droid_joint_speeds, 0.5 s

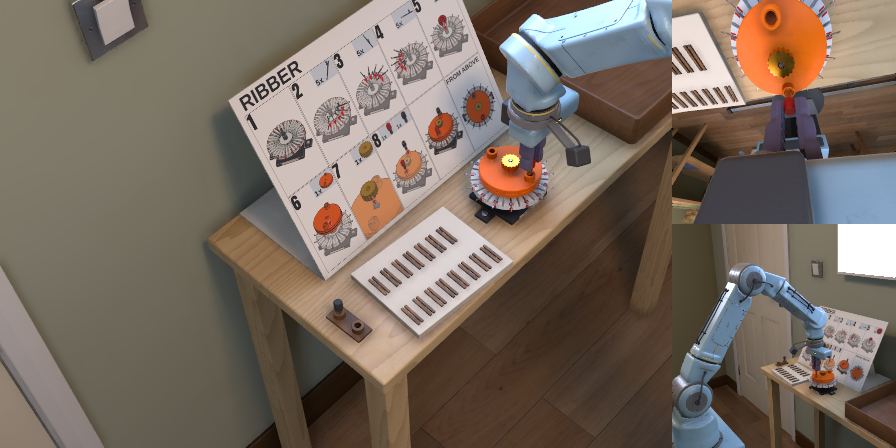R joints 0 29 0 102 -16 57 -16, 560 0 869, 0 0 -100, 1 -100 0, 11. Torso joints 397. Camera 4 796 1887, 51 -40 -77, -69 -72 -8

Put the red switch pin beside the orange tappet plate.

[0.00, 0.03, 0.00, 0.02, 0.02, -0.06, 0.02, 1.00, 0.000]
